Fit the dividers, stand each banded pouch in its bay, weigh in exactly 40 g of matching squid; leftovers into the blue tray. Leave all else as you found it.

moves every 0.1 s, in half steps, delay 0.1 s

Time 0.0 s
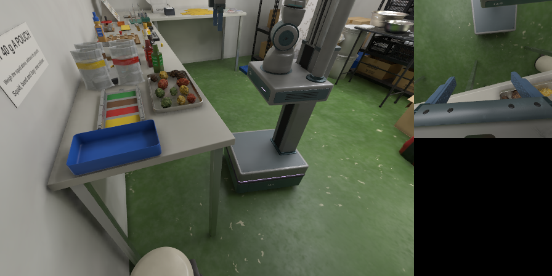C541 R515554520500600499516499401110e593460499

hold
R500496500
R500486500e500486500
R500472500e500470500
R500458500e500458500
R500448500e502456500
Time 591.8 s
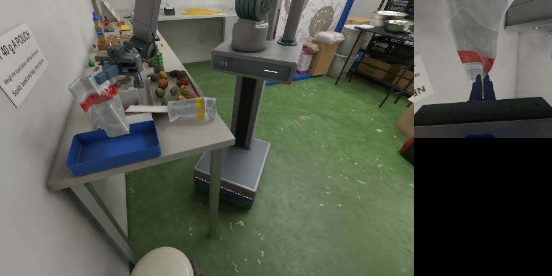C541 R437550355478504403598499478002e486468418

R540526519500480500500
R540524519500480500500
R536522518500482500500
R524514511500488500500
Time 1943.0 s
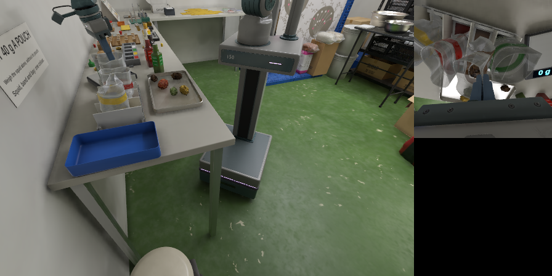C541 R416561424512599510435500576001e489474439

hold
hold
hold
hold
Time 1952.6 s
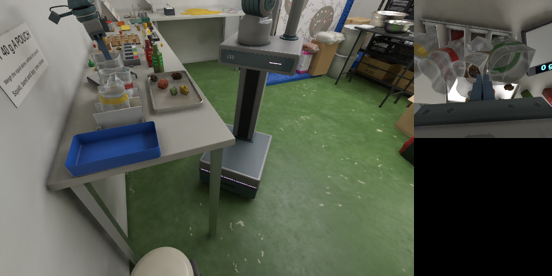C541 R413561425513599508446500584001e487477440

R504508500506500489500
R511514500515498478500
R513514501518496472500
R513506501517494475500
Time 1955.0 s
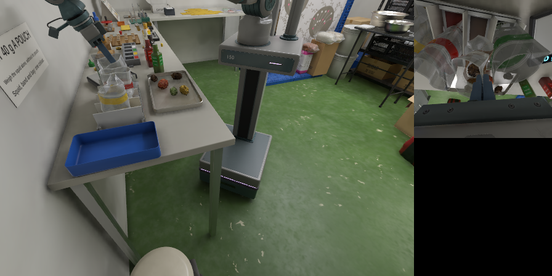C541 R416563425531593521444500583001e482495434

R502502499e507526477
R503502501502500499500e507528482
Re506528484
R500500500
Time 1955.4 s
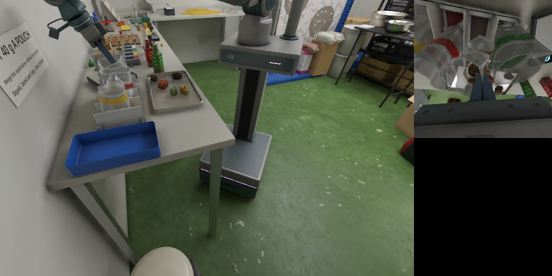C541 R416563425531593521444500583001e483500430

hold
hold
hold
hold
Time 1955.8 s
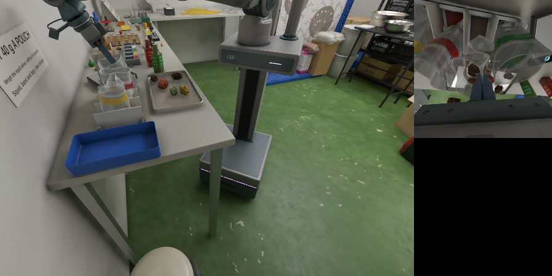C541 R416563425531593521444500583001e483502429

hold
hold
hold
hold
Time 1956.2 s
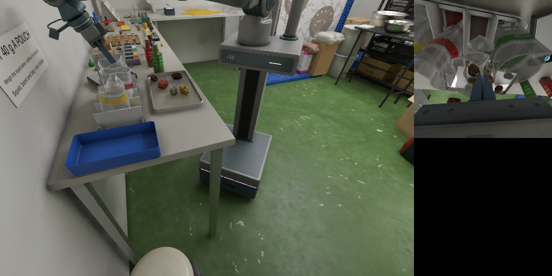C541 R416563425531593521444500583001e483502429

hold
hold
hold
hold
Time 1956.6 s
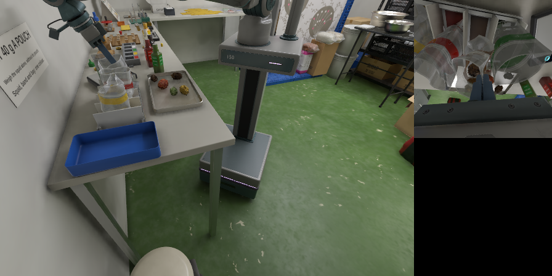C541 R416563425531593521444500583001e483502429

hold
hold
hold
hold
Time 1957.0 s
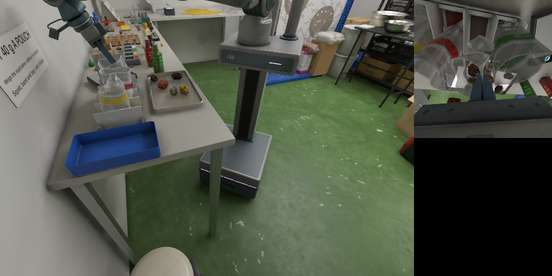C541 R416563425531593521444500583001e483502429

hold
hold
hold
hold
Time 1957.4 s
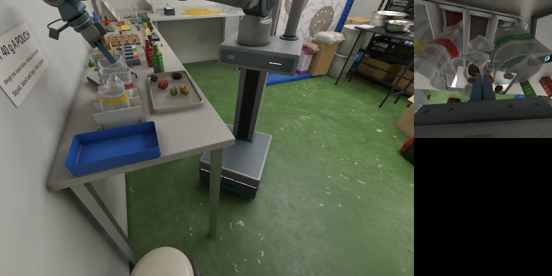C541 R416563425531593521444500583001e483502429

hold
hold
hold
hold
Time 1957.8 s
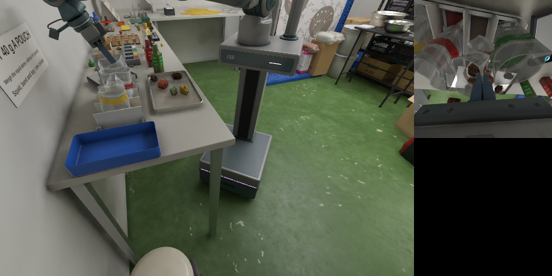C541 R416563425531593521444500583001e483502429

hold
hold
hold
hold
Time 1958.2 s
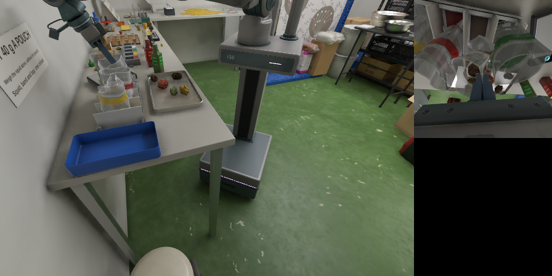C541 R416563425531593521444500583001e483502429

hold
hold
hold
hold
